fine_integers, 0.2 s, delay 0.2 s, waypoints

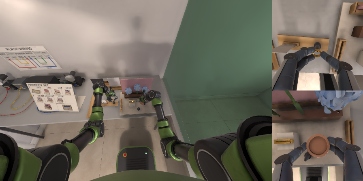R 562 -98 879, 35 1 -94, 5 -100 1, 50, tips 0 -33 145, 12 33 146, -12 34 146. L 605 205 863, 0 0 -100, -3 -100 0, 13, tips 0 16 145, 12 -15 146, -12 -13 147. Base. Camera 108 -4 1669, 60 -4 -80, -6 -100 0
56248,-9754,87941,-30892,-731,-5533,4981,0,-3346,14513,1152,3299,14634,-1151,3392,14643,60457,20531,86264,31401,-454,1,1303,0,1575,14490,1152,-1537,14626,-1151,-1338,14691,0,0,0

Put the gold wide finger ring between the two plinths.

56608,-12131,85227,-31022,-267,-5535,3533,0,-1386,14078,1151,1664,14343,-1152,1644,14259,60426,20545,86836,31406,-515,104,0,0,993,14291,1151,-1037,14426,-1152,-838,14491,-25,-45,-1
